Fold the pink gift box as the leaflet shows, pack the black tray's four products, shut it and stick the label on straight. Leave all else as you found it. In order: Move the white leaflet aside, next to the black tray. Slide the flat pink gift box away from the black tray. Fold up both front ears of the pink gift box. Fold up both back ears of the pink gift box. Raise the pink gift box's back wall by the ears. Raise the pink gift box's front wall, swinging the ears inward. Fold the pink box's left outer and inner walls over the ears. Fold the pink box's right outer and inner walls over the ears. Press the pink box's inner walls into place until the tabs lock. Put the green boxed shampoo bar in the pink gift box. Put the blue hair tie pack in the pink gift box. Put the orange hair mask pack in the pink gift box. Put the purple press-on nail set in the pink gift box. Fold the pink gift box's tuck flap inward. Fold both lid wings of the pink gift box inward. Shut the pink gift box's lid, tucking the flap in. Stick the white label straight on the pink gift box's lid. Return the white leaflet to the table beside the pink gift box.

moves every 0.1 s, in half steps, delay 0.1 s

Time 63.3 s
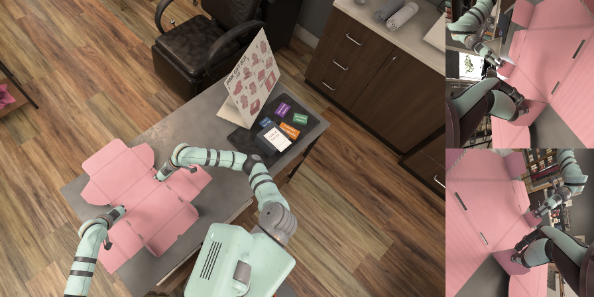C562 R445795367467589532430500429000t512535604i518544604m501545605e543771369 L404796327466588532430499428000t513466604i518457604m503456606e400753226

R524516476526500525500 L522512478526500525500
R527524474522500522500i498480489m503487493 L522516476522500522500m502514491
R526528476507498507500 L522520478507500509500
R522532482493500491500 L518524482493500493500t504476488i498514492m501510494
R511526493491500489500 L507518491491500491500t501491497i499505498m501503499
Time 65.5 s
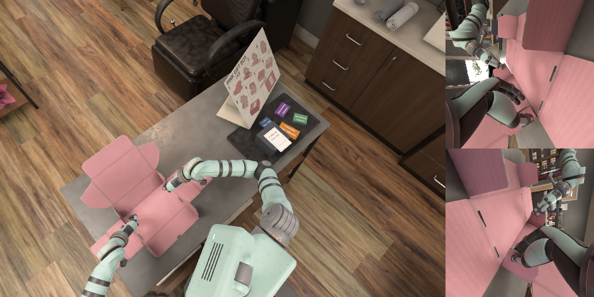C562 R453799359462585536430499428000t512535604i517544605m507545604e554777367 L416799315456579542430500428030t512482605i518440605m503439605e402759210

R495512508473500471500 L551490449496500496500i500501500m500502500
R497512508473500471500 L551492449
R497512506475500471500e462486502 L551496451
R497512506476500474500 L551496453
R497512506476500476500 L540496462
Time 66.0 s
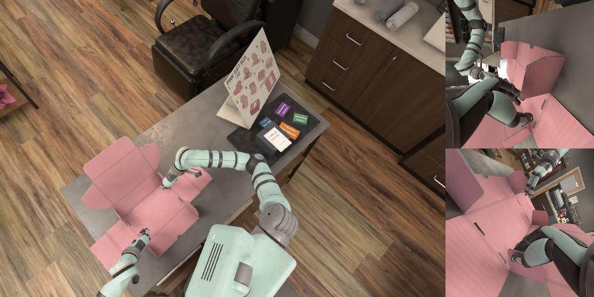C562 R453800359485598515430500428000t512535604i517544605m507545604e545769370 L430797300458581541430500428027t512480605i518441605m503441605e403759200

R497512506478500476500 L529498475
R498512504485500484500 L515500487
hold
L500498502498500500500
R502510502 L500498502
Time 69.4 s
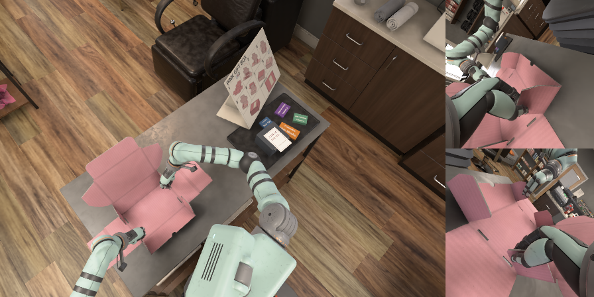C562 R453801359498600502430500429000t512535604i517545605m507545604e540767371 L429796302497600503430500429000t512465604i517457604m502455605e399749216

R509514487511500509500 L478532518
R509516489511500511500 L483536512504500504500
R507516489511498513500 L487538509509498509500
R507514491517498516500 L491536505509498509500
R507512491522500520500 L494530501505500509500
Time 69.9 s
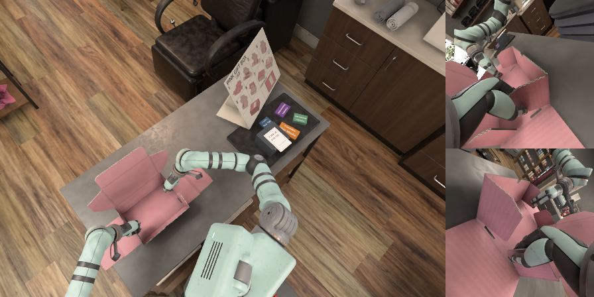C562 R455804357486598513430499429000t512535604i517545605m507544604e547772369 L423801308501600499430500429000t509465603i517457604m501454606e399752222

R505510492524500524500 L498522498
R505506492524500524500 L500514496502500502500
R503506492526500525500
R499506490526500525500
R497504490524498522500
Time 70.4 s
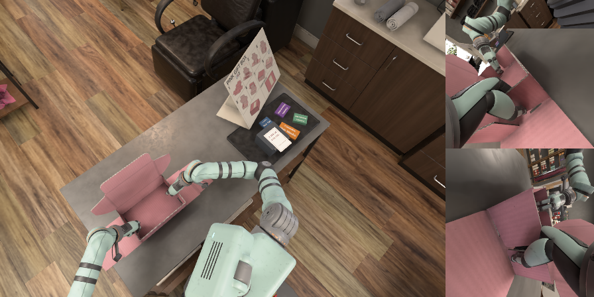C562 R456806356465587535429500429000t512535604i517545605m507545605e557780365 L422805309498600502430500429000t508464603i517457604m501454606e400754221

R497504492520498520500
R499506494513500513500
hold
hold
hold
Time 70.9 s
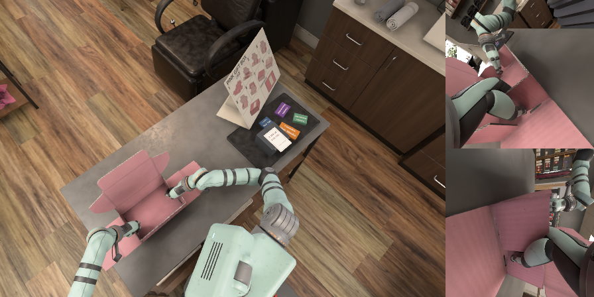C562 R455805355454576545430499429000t513535604i517545605m507545605e560785361 L422804309498600502430500429000t509464603i517457604m501454606e400754221

R500508502495500493500
R499504508486502483500
R495500510482502480500 L500510496500502500500
R495498508480502480500e468478515
R495498506485500486500 L498510496500502502500
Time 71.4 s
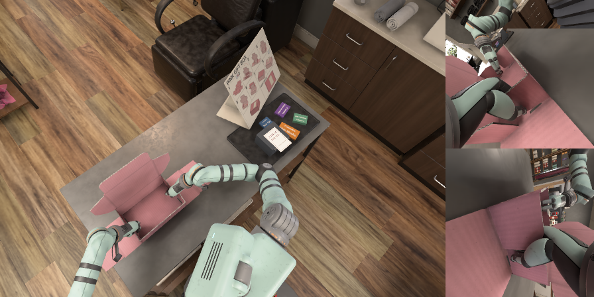C562 R455805356464586536429500430000t513535604i518545605m507545605e556780365 L422805309498600502430500429000t509465603i517457604m501454606e400755221

R498500502493500493500 L498510496500504502500t510468481m503514492
R500502504491500489500
R502504504487500485500
R502504502500500498500
R502506498517500516500
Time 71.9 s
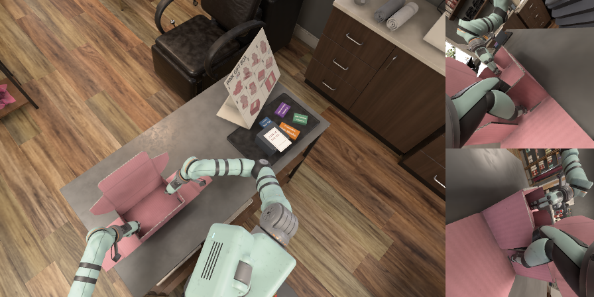C562 R455805356474593526429500430000t512535604i518545605m507545605e552776367 L422805309498600502429500430000t510465603i517457604m503454606e400755221

R501506494524500522500
R499506492526500525500
R497506492526500525500
R497504492524500522500
R499504494515500514500
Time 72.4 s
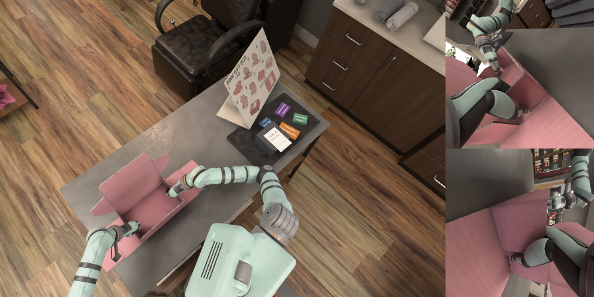C562 R454806355456579544429499430000t512535604i518545605m507545605e559784362 L422805309498600502429500430000t510465603i517457604m503454606e400755221

hold
hold
hold
R502508498502500502500 Lt505482492i499511495m500507496
R502510498502500500500 L501500494502500502500t501500500i500501500m500501500
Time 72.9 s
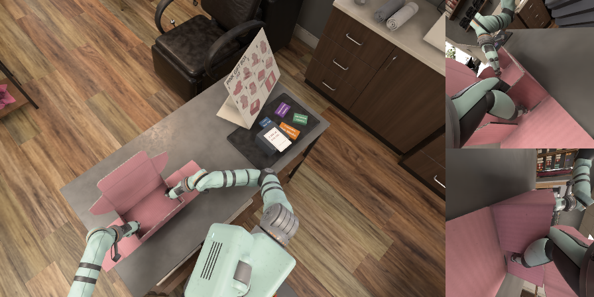C562 R454805355453575547428500430000t512535604i518545605m507545605e560786360 L422805309498600502429500430000t510465603i517457604m503454606e400755221

L503460494510500503500t500501500i500499500m500499500
R500508498 L501416494518498506500
L491400487521496506500t500499499
L478410478522496500500t500500499i500500499m500498500
L450452459521494492500t501507500i500493500m500492500
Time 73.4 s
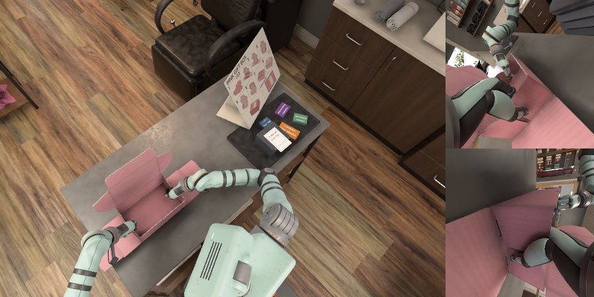C562 R454805355454576547428500430000t513535604i517545605m507544605e560785361 L421791308494599513430505429002t510468604i517454605m503453606e399749215

R500508498502500502500 L424492440521494486500t502513500i500487499m500488499
L412512433522494482500i500488500m500490499
L412516433520492482500t502507500i500494500
L414516433520492482500m500498500
R504506502502498504500 L416516435520492484500
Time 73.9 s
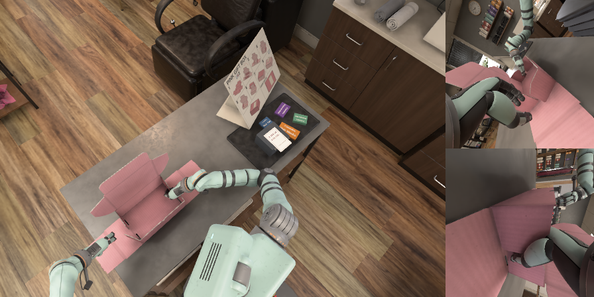C562 R454805355455576547428500430000t513535604i518545605m507544605e560785361 L401787293505594533437529428025t512480604i517442605m503442605e403751194

R506506505495498512500 L416516435520492484500e522552480
R507506507488500519500 L420524438518492484500e524570498
R509506507484500524500e534520479 L439552450513494487500e524580518
R509506507481498526500e536518479 L461574468509496491500e525582533
R509506509484500523500 L483572486e521566536
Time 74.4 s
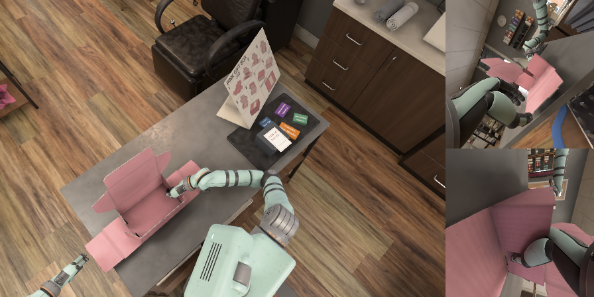C562 R454805355447575540429486431000t512535604i518544605m507545605e565787359 L379794277516585551447551432025t512480604i517442605m503442605e409766190

R507506509488500519500 L498554500e515546530
R504508504495500514500 L504528502
R502506502
L504500502500500500500
hold
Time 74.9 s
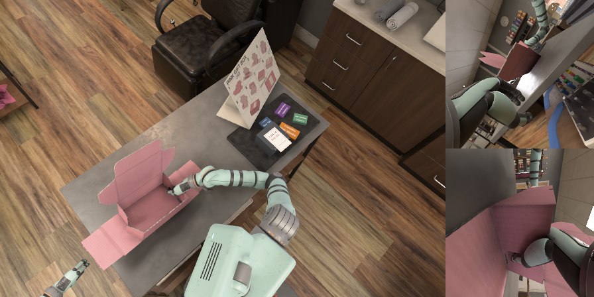C562 R455805356439572532431471434000t512535604i518544605m507545605e569788357 L377806275517584552449553432025t512480604i517442605m503442605e413776195

L508496503
R500508500500498502500 L537492508500496500500e524524482
R500510500500498500500 L567488515500490500500e542536466
R498508498506500497500 L569478529504492496500e532528477
R496508498513500491500 L558470544511498493500t500502500i500497500m500498500e514520499
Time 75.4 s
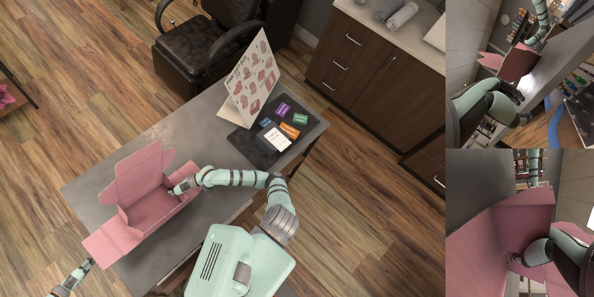C562 R455805356439573532431471433000t512535604i518544605m507545605e569787358 L382806276516584553451553431025t512480604i517442605m503442605e418781191

R494508495520498484500 L546466547511500491500e507516511
R493508493526498478500 L538460540511502491500t500504500i500496500m500496500
R493508493530500477500 L533456531509502495500i500496500m500495500
R492508495530500477500 L530456525506500497500t500504500m501495500
R494506497524500480500 L531456529t500505500i500496500m501493500
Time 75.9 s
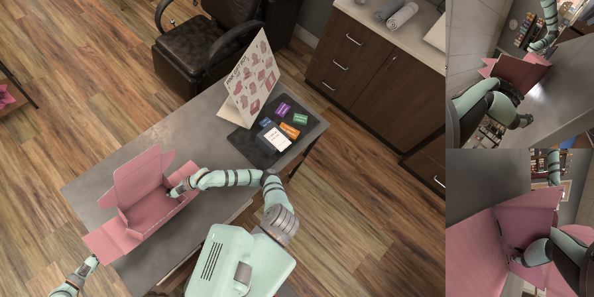C562 R455805355450576542429493430000t513535604i517545605m507544605e561785360 L396797287520578559456561435030t512482604i517439605m503439605e420784192

R496506500519502486500 L536456538t500503500m501494500
L544460545t500505501i500495501m501490500
L551470549t501502501i501497501m501490501
L557482554502502500500t501506501i501488501m501483501
R498512500503504494500 L557496554t501500500i502487501m501486502
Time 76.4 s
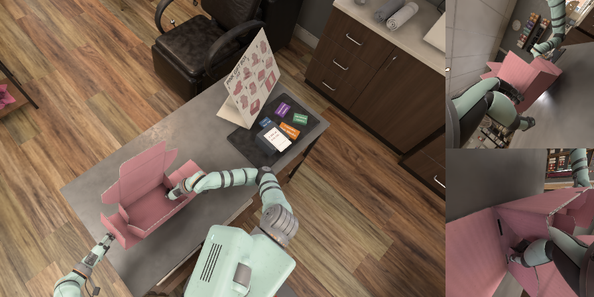C562 R454805355458573553430511429000t514534605i517545605m507543605e557784362 L406785297520576562458564436035t512488605i516443604m503439604e418783195

R500510502 L536500538504502498500t500505500i502486500m501486500
L524504522506500497500t500502500m500493500
R500508502497502506500 L522512520509500495500t500508500i501486499m500493500
R502508504493502511500 L524518522511500493500i500488498m499501500
R502508504491500513500 L526524525i500489498m499504500
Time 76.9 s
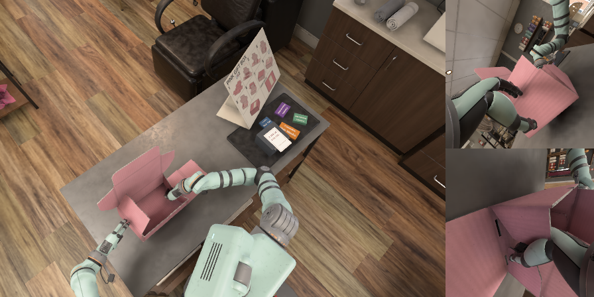C562 R454805354460575553429511430000t515534605i517544605m507543604e556784362 L416786307523572565459568439058t513493605i518426606m504419605e421788201

R504508502489500513500 L526526525i501490498
R502508500491500509500 L518518520i501489499
Li502488499
R500508496 L507504507i502487499
Li502486498
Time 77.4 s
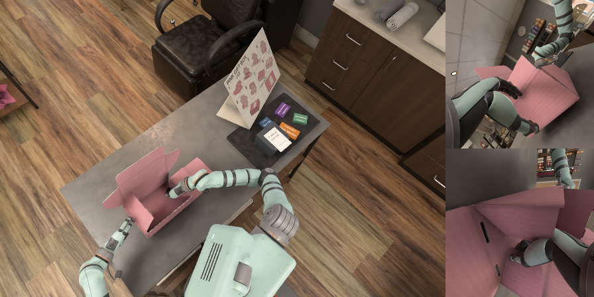C562 R454805356453574548428500430000t515534605i517546605m507541604e560785361 L419790310525569568461572442060t513498605i517427605m503423605e425793204

Li502486498
L511504513496502504500t500499500i501494500m500503500
L531514535485504511500t500498500i500501500m500501500
L549522555474506518500t500488500i500508500m500504500
L540528546470504521500t501475497i500508499m500510499
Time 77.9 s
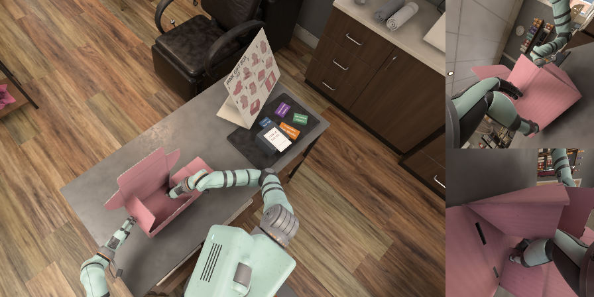C562 R454805356453574548428500430000t516534605i517546605m506541604e561785361 L420790311525570567459570441058t513498605i518429605m503424605e423792205

Rt502538478i499478488 L522532526467502525500t501471495i500503500m500507500
L509544511463502525500t500502500i501480505m500495503
L502556504463500525500t499505501i501484506m500496504
R498500502500500500500 L498500502500500500500t499510502i501482506m501503503
L499498506509500491500i502481505m501508504
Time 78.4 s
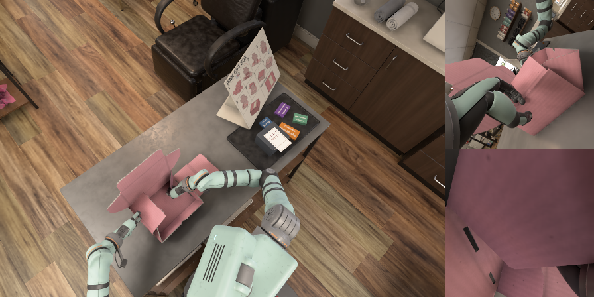C562 R455806357454574550427501431000t516530606i517544605m506539603e561785360 L425792316509589544446542427027t513481604i517450601m502433601e412780211

L501502510500500498500i502479504m501507504
Li502477504
Li502475503
Li502474502m500504501
L503510506i502472502
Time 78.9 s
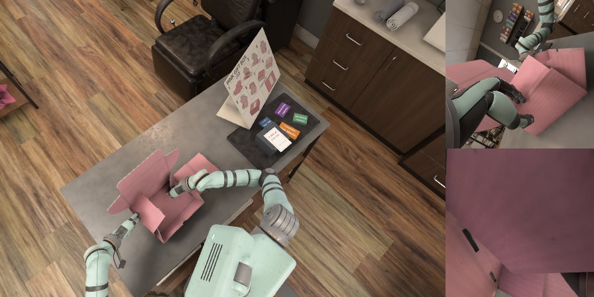C562 R455806357455574551427502432000t517532605i517544605m506540603e561785361 L424791316513586549447548430029t513484604i518447604m504436606e413782210

L499502494503496494500t500505500i502465499m499498500
L492492481510492485500i501462498m499498500
L479484468512494483500t500505500i501464496m499499499
Rt502535480i498478487m498491495 L467482452512496485500t500497500i499487497m500505499
L457484444511498487500t500493500i499514502m500507499
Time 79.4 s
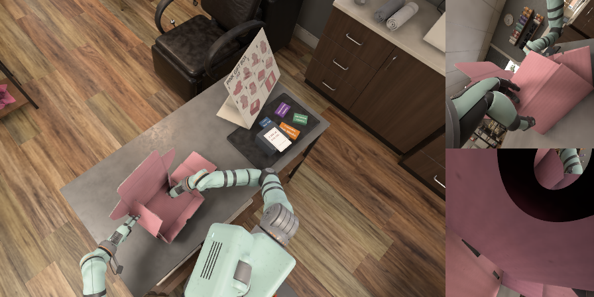C562 R455806357455574550427501432000t515533605i517545605m506541603e561785361 L421789311520581556455558432053t513488604i519410603m503434606e416784205

L451490443509502489500t500494500i499520503
R502500500493498493500 L450494437507502493500t500496500i499519502
R502500502485498486500 L451496431502502496500t500497500i500514500
R504500504482498482500t503534480m501490493 L458498438t500498500i500512500
R504500504476496478500 L467498448500500500500t500500499i500501500m500501499
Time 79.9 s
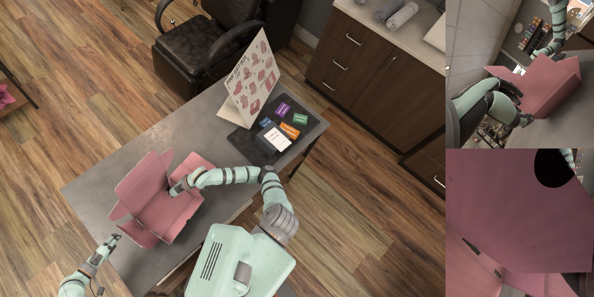C562 R455806357457578546428501431000t515534605i518545605m503541604e560783363 L409786295526575560459565436033t513482604i518431605m503441606e419783193

R503500506472496475500 L481498466t501489497i500505499m500504498
R505498507472496475500 L492498483t500500501i500503500m500500499
R505498507474496475500m500491495 L497498494t500501501m500499500
R505500507474496475500 Li500504500m500498501
R503500506476496478500 Li500503500
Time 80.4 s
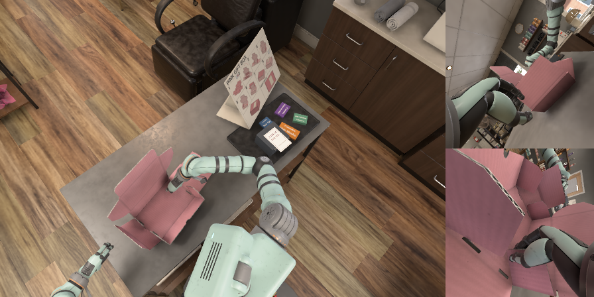C562 R457805358477594523431500428000t515534605i518545605m504540602e554774369 L404787287526575561459566436026t513479604i518439605m503442604e420781188

R504500504480498482500
R504500502487498489500t504533481i498477486m502491495
hold
hold
hold
